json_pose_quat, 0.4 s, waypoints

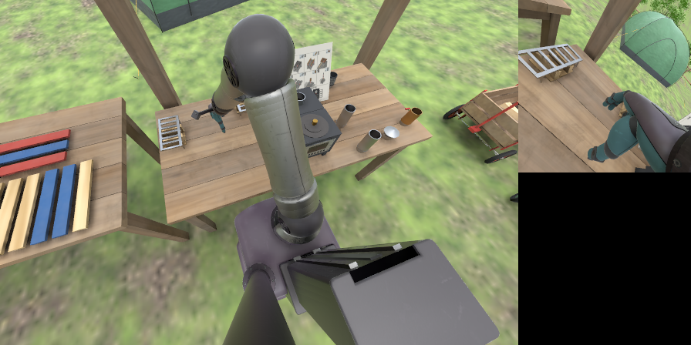R 585 132 185, 0 0 -100, 98 19 0, 86, tips 15 -4 124, 24 97 125, 6 97 125, -10 40 66, -21 39 59. Base. Camera 1 134 802, 41 -14 -90, -32 -95 0
{"arm": {"position": [0.585, 0.132, 0.185], "rotation": [0.002, 0.635, 0.773, 0.000], "gripper": 0.086, "thumb": [0.015, -0.004, 0.124], "index": [0.024, 0.097, 0.125], "middle": [0.006, 0.097, 0.125], "ring": [-0.010, 0.040, 0.066], "little": [-0.021, 0.039, 0.059]}, "base": [0.000, 0.000, 0.000]}

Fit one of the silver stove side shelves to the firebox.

{"arm": {"position": [0.649, 0.291, 0.154], "rotation": [0.004, 0.686, 0.728, -0.002]}}
